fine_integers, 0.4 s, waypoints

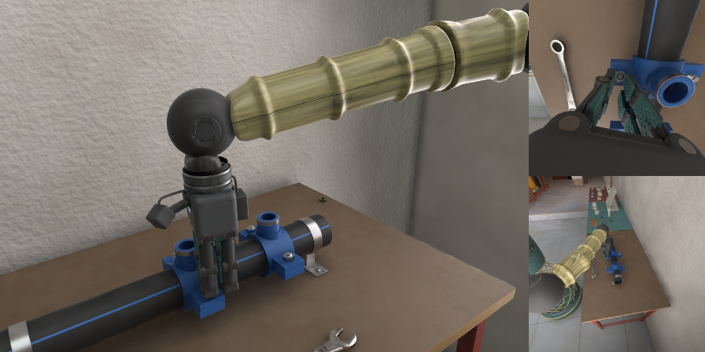R 718 -1 98, 0 0 -100, 98 -20 0, 16. Camera 250 182 453, 80 -46 -37, -51 -86 -4
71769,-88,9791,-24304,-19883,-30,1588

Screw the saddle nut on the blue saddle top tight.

70521,791,9757,-30155,-8828,-57,908
